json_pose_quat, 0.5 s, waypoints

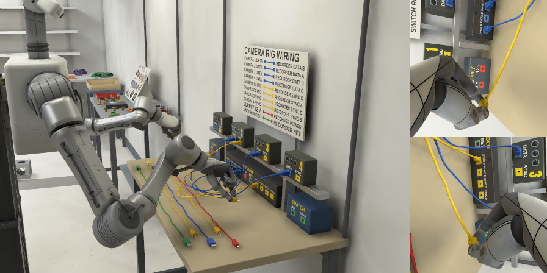R 596 -284 98, 33 -56 -76, 86 51 0, 1, tips 16 38 133, 17 61 135, 7 49 68, -11 47 60. L 607 380 126, 35 55 -76, -84 54 1, 0, tips 17 -40 134, 18 -63 135, 7 -49 67, -11 -47 60. Base. Camera 57 -1441 652, 35 90 -27, 93 -36 0
{"right": {"position": [0.596, -0.284, 0.098], "rotation": [0.299, 0.464, 0.816, -0.173], "gripper": 0.001, "thumb": [0.016, 0.038, 0.133], "index": [0.017, 0.061, 0.135], "middle": [0.007, 0.049, 0.068], "ring": [-0.011, 0.047, 0.060]}, "left": {"position": [0.607, 0.380, 0.126], "rotation": [0.301, -0.450, 0.824, 0.168], "gripper": 0.000, "thumb": [0.017, -0.040, 0.134], "index": [0.018, -0.063, 0.135], "middle": [0.007, -0.049, 0.067], "ring": [-0.011, -0.047, 0.060]}, "base": [0.000, 0.000, 0.000]}

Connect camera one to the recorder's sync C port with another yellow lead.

{"right": {"position": [0.633, -0.235, 0.130], "rotation": [0.324, 0.304, 0.889, -0.110], "gripper": 0.000, "thumb": [0.020, 0.072, 0.117], "index": [0.025, 0.027, 0.116]}, "left": {"position": [0.642, 0.344, 0.171], "rotation": [0.325, -0.289, 0.894, 0.105], "thumb": [0.022, -0.075, 0.117], "index": [0.023, -0.029, 0.117], "middle": [0.007, -0.048, 0.067], "ring": [-0.011, -0.046, 0.060]}}
